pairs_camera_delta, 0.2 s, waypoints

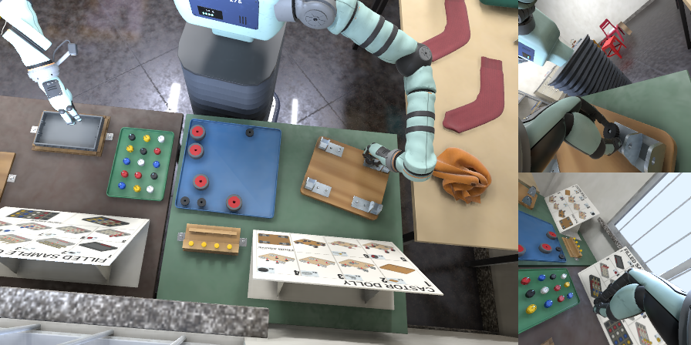R -469 -140 915, 0 47 88, 38 81 -44, 0, tips 12 34 104, 18 42 105, 4 41 105. L 350 -40 1124, -7 33 94, 68 71 -20, 13, tips 15 -21 104, 13 -57 105, 6 -36 57. Base. Camera 1065, 6 -32 -94

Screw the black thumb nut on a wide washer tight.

R: position x=+0 y=-1 z=+0 rotation rx=-0.1 ry=+0.1 rz=+0.0 thumb thumb_x=+0 thumb_y=+4 thumb_z=-1 index index_x=+0 index_y=-3 index_z=-1 middle middle_x=+0 middle_y=-1 middle_z=+0 | L: position x=+0 y=-1 z=+0 rotation rx=+1.9 ry=-7.4 rz=-22.1 grip=+1 thumb thumb_x=+0 thumb_y=+0 thumb_z=+0 index index_x=+0 index_y=+0 index_z=+0 middle middle_x=+0 middle_y=+0 middle_z=+0 | base forward=+0 left=+0 turn_left=+0.0
